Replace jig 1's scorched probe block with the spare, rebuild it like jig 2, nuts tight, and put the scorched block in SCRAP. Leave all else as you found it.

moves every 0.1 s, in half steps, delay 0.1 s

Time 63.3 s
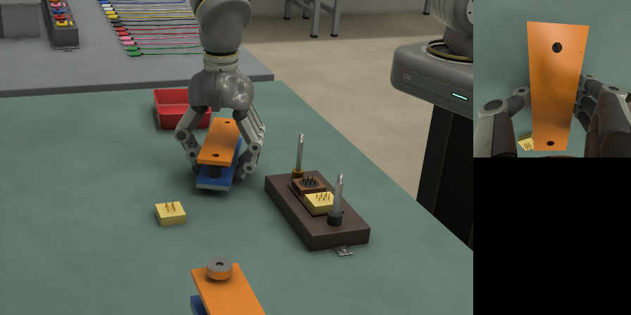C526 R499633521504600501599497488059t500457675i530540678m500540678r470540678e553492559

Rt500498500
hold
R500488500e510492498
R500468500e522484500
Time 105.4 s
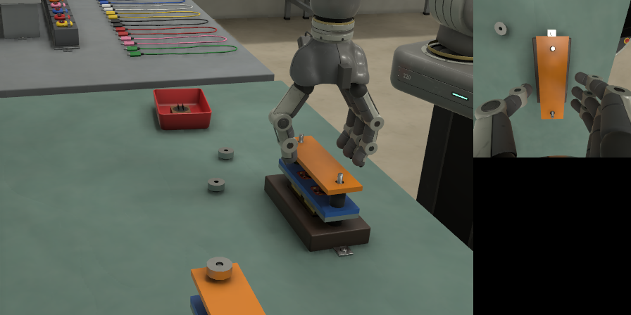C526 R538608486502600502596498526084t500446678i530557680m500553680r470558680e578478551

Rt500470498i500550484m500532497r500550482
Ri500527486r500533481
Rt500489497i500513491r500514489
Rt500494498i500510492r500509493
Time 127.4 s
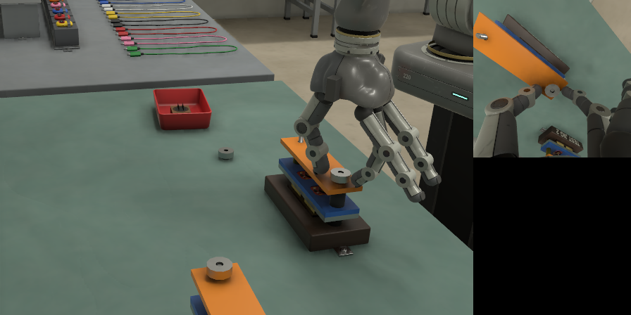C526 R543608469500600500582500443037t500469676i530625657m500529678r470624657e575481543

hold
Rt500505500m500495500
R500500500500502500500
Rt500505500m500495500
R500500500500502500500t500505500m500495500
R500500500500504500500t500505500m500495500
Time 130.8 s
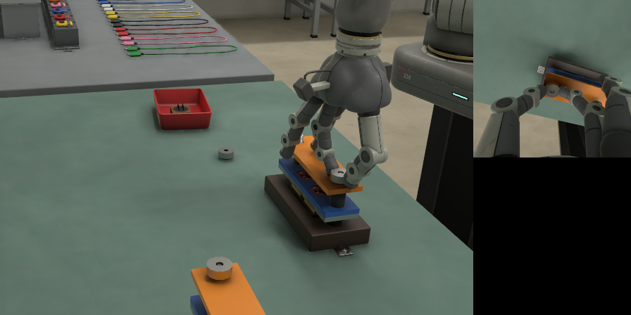C526 R544609469500600500451500587021t500477675i530595676m500521677r470595676e592480531

R496498498500550500500
R496498498500550500500
R494498499498548501500
R496498501498536501500
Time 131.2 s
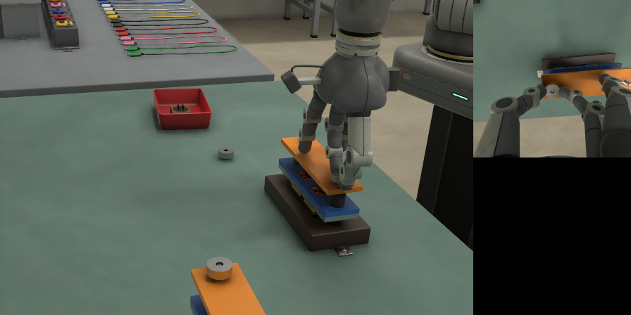C526 R544609469500600501487500599021t500478675i530595676m500522677r470595676e594480530

R497498500500524500500
R497498500500520500500
R500500500500500500500
hold
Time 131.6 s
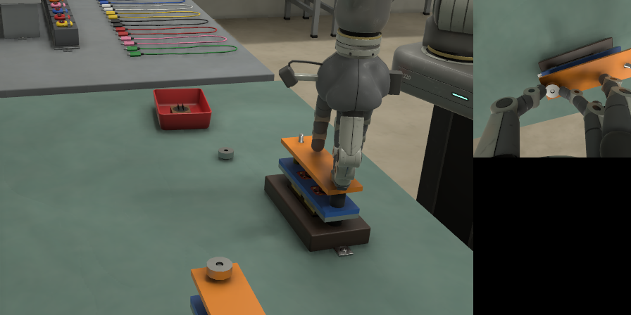C526 R544609469500600500508500600021t500477675i530595676m500522677r470595676e595480529

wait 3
Rt500529486m500455475
Rt500514495m500477491
Rt500499500m500499500
Rt500498500m500501500
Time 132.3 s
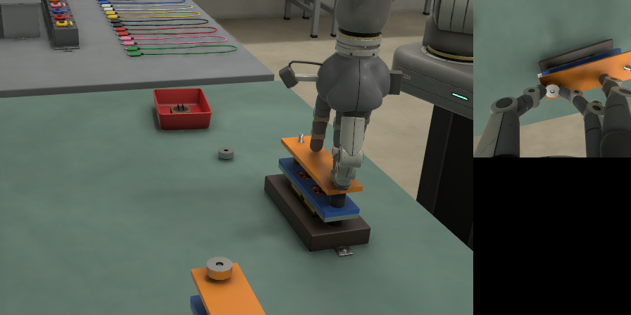C526 R544609469500600500504500600021t500477675i530595676m500522677r470595676e595480529

Rt500497500m500502500
Rt500497500m500503500
Rt500492500i500510495m500507500r500510495
Ri500517491m500507500r500517491
Ri500522486m500505500r500523486
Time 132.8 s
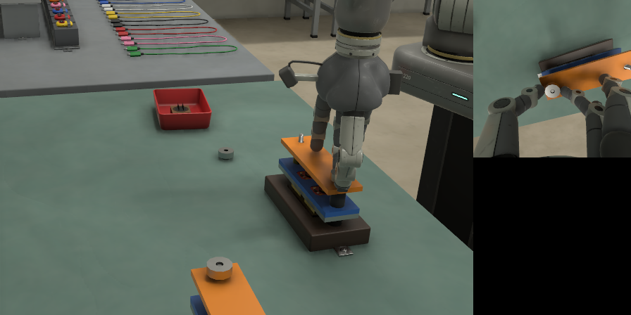C526 R544609469500600500505500600031t500472675i530597676m500527678r470597676e595480529

Rr500518487
Ri500512490r500510492
R500492500i500508493r500505496
R500478500i500506495r500503497
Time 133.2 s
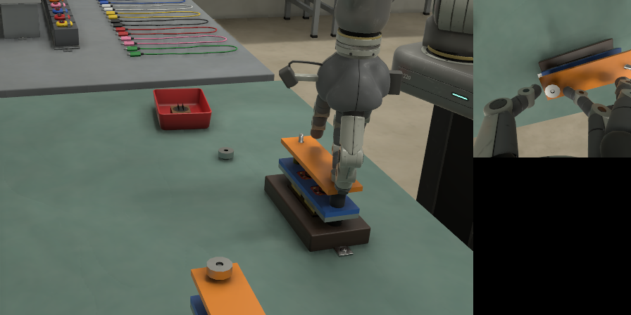C526 R544609469500600500505500600041t500467675i530618662m500532678r470617663e595480529

R494462509500494500500
R486450525500484500500r500505496
R470464548500472500500r500505495
R454490574500456500500
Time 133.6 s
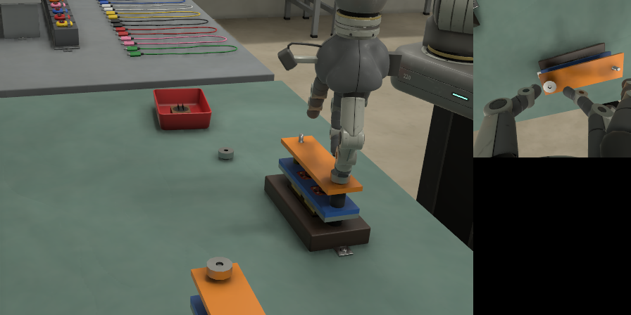C526 R542601471500600500499500600041t500467675i530624657m500532678r470617664e596478534

R446508584500448500500r500505496
R444516588500446500500
R445518589502446499500r500505496
R447518588502446499500r500505496
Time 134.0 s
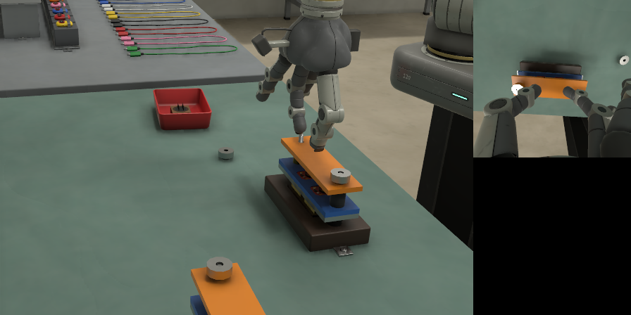C526 R531601489500600499462500593041t500467675i530624657m500532678r470620661e593476542

R446518587500444500500
R446516587501444502500
R447516588501446502500
R445518589500446500500
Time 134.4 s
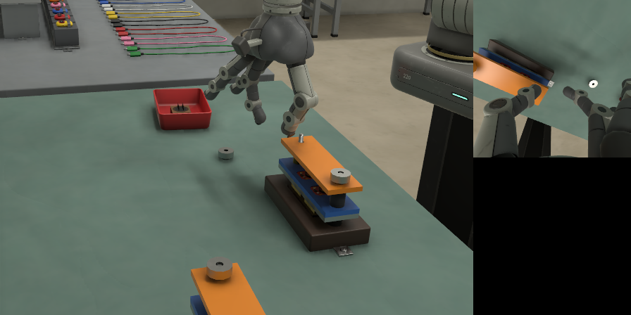C526 R519605509500600500427500568041t500467675i530624657m500532678r470623659e587476547

R446522587500446500500
R446526584501448502500
R452540575501454502500
R461558563501462502500
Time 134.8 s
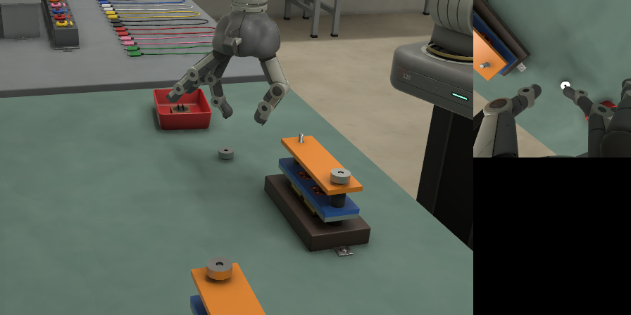C526 R507610528500600500406500533041t500467675i530624657m500532678r470623659e579478551

R474564543501474502500
R489556520500486500500
R497536507
R498516501501500502500
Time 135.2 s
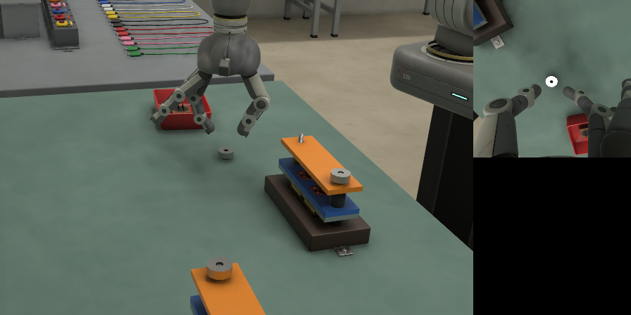C526 R501623538501600500401501512042t500467675i530624657m500532678r470623659e568483552

hold
hold
hold
hold
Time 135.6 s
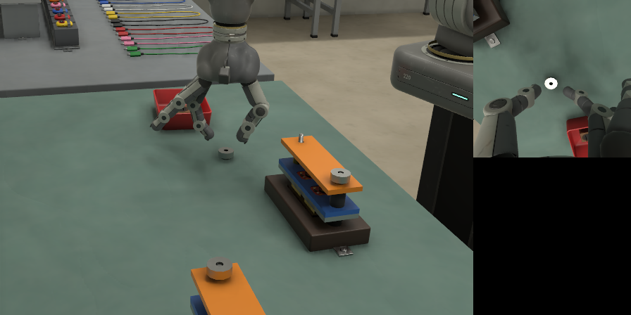C526 R501625538500600500401500512042t500467675i530624657m500532678r470623659e567484551

hold
R500516500
R500532500
R500534500
R500524500
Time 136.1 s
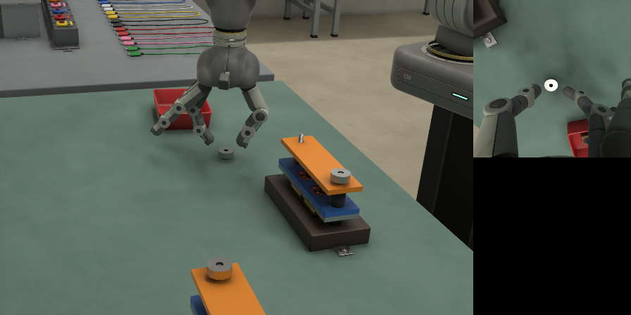C526 R501629538500600500401500512042t500467675i530624657m500532678r470623659e564485550

R502516499
R499514498
R500508500
R500502500
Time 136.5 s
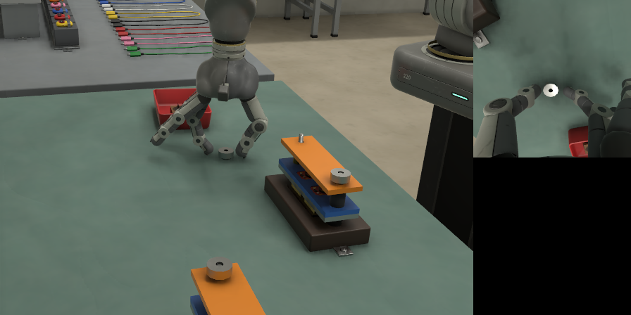C526 R500633538500600500401500512042t500467675i530624657m500532678r470623659e562487549

hold
hold
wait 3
Rt500504500m500495500
hold
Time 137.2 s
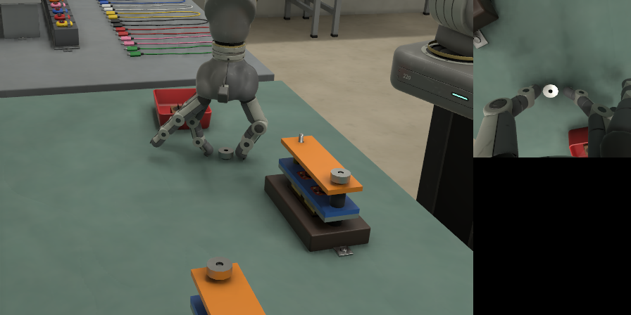C526 R500634538500600500401500512042t500467675i530624657m500532678r470623659e561487549

Rm500495500
Rt500504500m500495500
Rt500504500m500495500
Rm500495500
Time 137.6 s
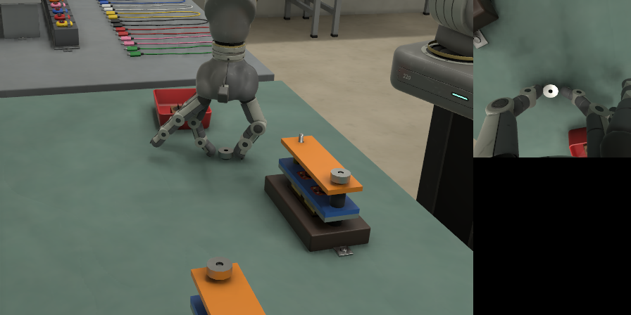C526 R500634538500600500401500512032t500471675i530624657m500526678r470623659e561487549

Rt500504500m500495500
Rt500499500m500499500
Rt500503499i500498502m500494498r500501499
Rt500508497i500494505m500487495r500497502
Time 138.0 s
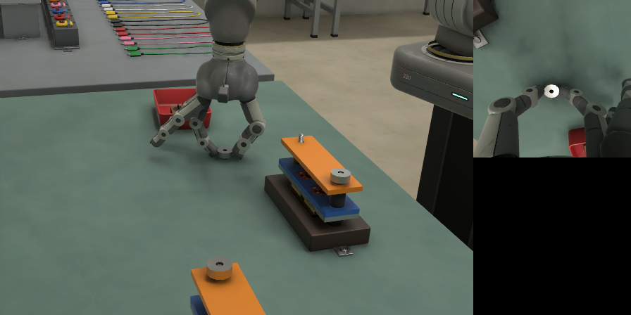C526 R500634538500600500401500512026t500473676i530624657m500523678r470623659e561487549

Rt500511496i500493506m500483493r500493506
Ri500492506m500485494r500491507
Rt500511497i500492506m500485495r500493505
Ri500492506r500494504
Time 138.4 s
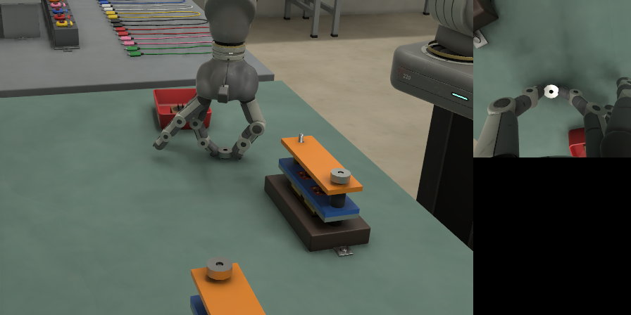C526 R500634538500600500401500512023t500474675i530618663m500520677r470615665e561487549

R500492500i500492505r500494504
R500478500i500492505m500484494r500494504
R507458495500484500500i500492505r500494503
R516434484500458500500i500492505
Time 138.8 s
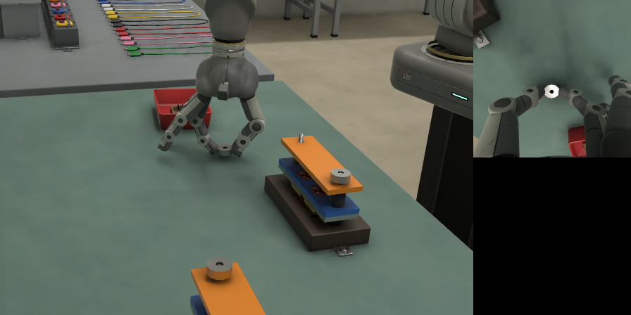C526 R500631538500600500401500512023t500475675i530608669m500521678r470607671e563486550

R523428474500436500500i500492504r500497501
R530438469500416500500i500493503r500495503
R532454466502406499500i500494502r500494503
R534464464502404499500
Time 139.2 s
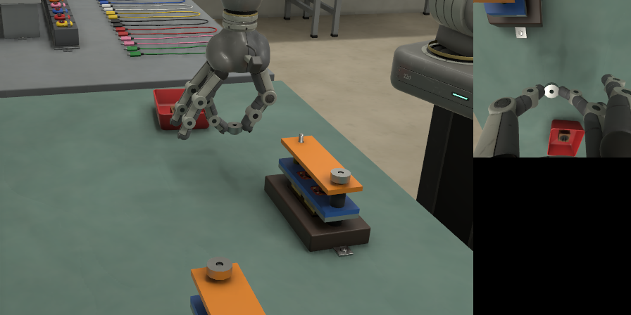C526 R505617533499600500406499465023t500475675i530598675m500521678r470602673e574479555

R534470464500404497500
R534474464499404498500i500499501r500497501
R533474463499402498500
R534474464502402499500
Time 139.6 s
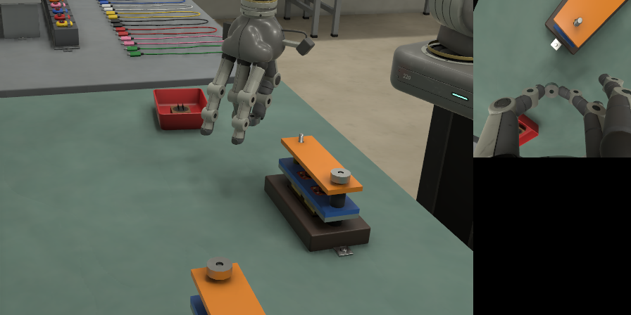C526 R513610525500600500455500411023t500475675i530595676m500521678r470596676e580476558

R534474464500404500500
R534474464499404498500
R534474464500404500500
R533476463500404500500
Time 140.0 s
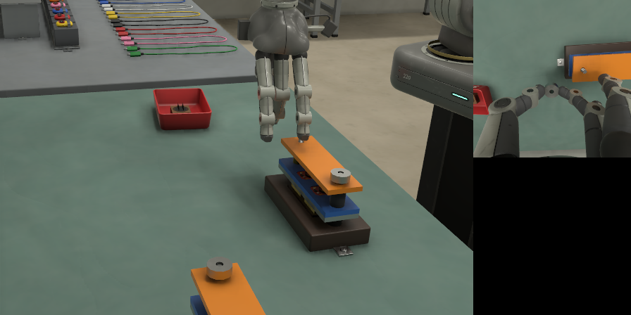C526 R521604517500600500529500404023t500475675i530594676m500521678r470595676e586474559

R533478463502404499500
R534480464500404500500
R530490467499410498500
R527506472499424498500
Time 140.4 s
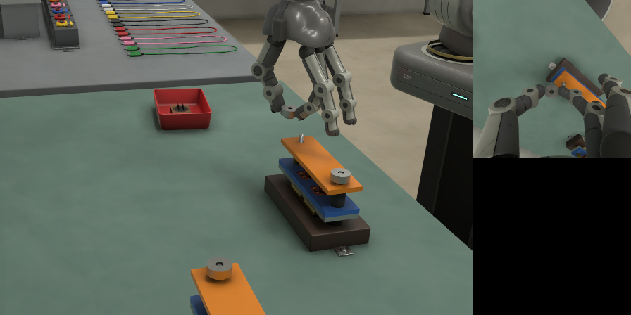C526 R528599509499600500587501450023t500475675i530594676m500521678r470595676e591473560

R516522481500448500500
R507528493500478500500
R503520498
R500508500
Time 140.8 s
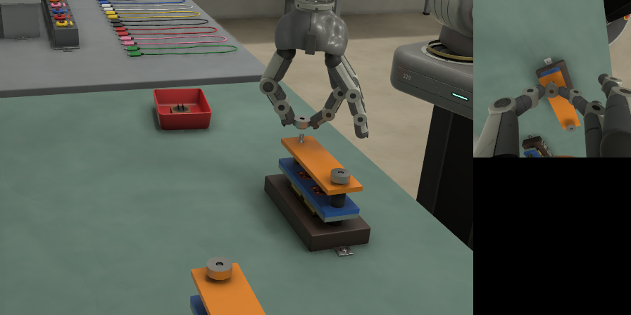C526 R532603504500600500599500489023t500475675i530594676m500521678r470595676e588473559

hold
hold
hold
hold
R500500500
